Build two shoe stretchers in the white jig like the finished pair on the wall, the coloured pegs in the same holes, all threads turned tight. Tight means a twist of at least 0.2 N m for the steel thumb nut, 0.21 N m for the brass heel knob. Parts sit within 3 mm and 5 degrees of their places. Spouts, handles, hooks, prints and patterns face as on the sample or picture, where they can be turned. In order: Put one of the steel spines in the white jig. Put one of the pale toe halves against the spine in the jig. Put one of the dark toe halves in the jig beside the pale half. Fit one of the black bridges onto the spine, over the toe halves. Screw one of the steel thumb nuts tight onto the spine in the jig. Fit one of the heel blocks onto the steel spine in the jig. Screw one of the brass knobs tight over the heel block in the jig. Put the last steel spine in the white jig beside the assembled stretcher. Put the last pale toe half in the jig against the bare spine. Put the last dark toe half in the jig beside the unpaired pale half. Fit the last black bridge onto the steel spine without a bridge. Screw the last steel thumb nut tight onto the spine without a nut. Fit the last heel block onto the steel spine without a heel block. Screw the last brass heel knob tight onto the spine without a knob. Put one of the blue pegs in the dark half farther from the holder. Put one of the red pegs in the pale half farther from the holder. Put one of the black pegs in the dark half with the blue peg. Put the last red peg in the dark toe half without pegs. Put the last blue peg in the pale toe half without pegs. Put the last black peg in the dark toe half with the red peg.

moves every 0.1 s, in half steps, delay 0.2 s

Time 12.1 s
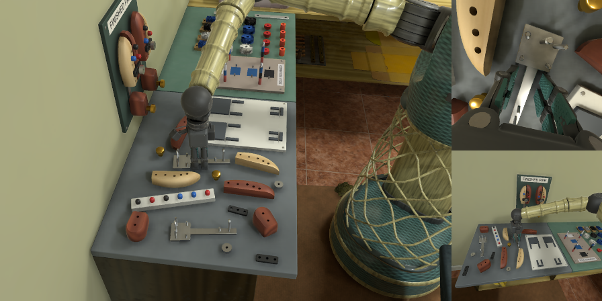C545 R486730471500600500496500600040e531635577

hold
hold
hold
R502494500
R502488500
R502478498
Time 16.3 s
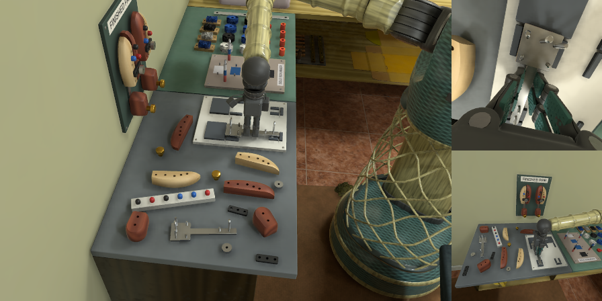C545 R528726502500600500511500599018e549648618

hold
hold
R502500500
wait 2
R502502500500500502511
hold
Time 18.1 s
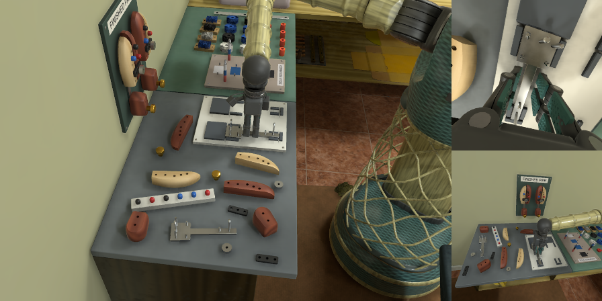C545 R528723502500600500511500599029e550648618

R507478463500508500500
R508478451500508500500e477480463
R512480441500510500500e473472450
R512490439500512500500e473470450
R512494437500512500500
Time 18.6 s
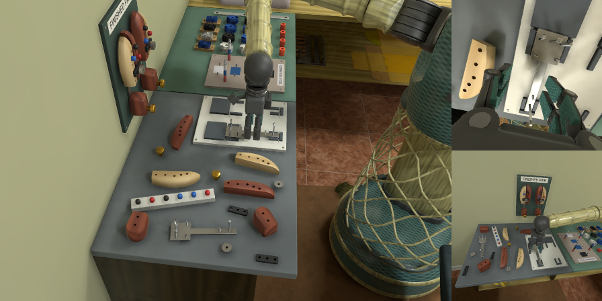C545 R530717493500600500517500598061e544641608

R512500439500512500500
R510500441500512500500
R510502447500510500500
R510502457500508502500
R508502471
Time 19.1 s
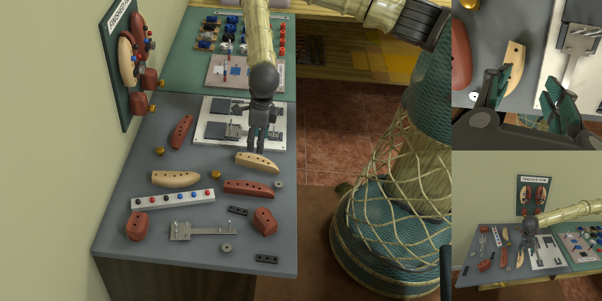C545 R532716476500600501529499596061e536632591

R505500485498502500500
R503500494
R502500498
hold
hold
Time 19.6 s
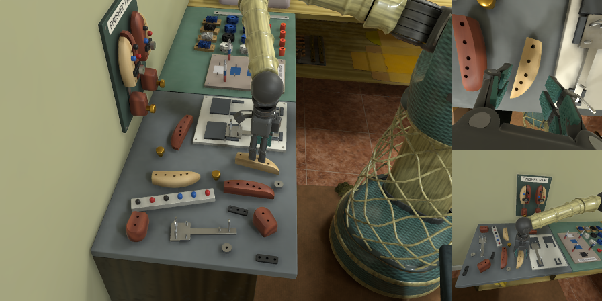C545 R533716470500600500532500595061e535630586

hold
hold
hold
hold
R502504500
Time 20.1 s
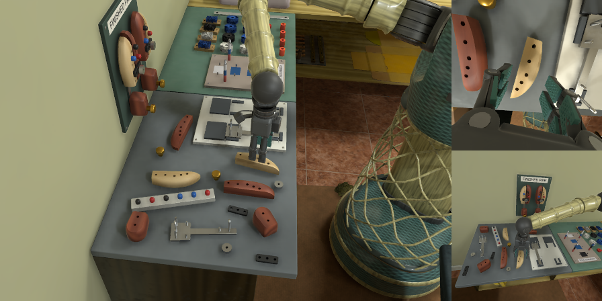C545 R533716470500600500532500595061e535630586

R502508500
R504516499
R504524499
R502530500
R502532502
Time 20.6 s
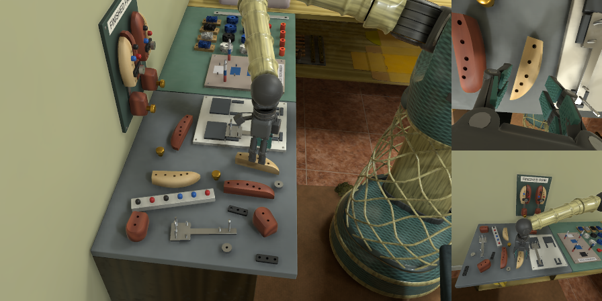C545 R534720470500600500532500595061e534631585

R504530501e499516504
R502526500e500516502
R502520500
R502512500
hold
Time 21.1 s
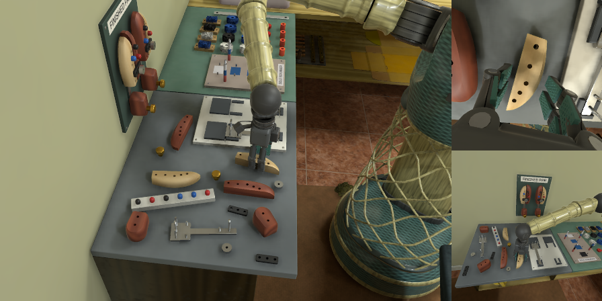C545 R533727470500600500532500595061e534633584

hold
R502500498500500500460
R502500498500500500460
R502500500500500500460
R502500500500500502460
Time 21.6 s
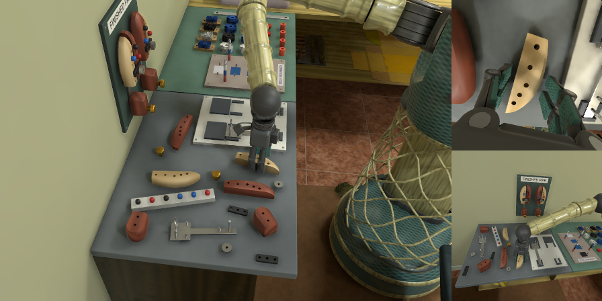C545 R533728470500600500532500595053e534633584

R502500500500500502490
R504500501500500500490
R504500501500500500490
hold
R502500498
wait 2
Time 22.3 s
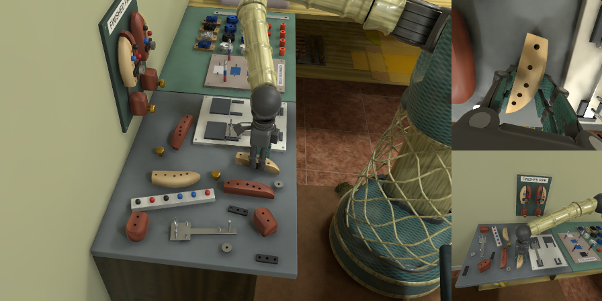C545 R534728470500600500532500595042e534633584

R502500500
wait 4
R502500500
hold
hold
R502496500
R502488500
R500476500500496500500
R500464502500492500500
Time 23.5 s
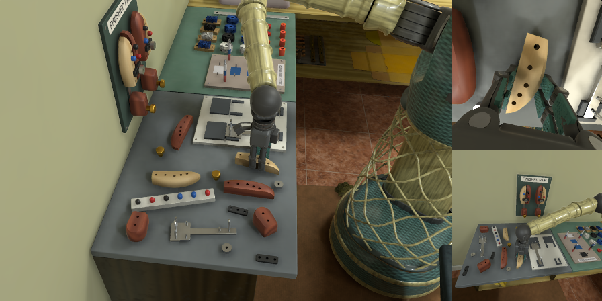C545 R533727470500600500532500595042e534633584

R497456506500484500500
R494450509500474500500
R492450511502464500500e509502526
R487450512502456500500
R485452515500446500500
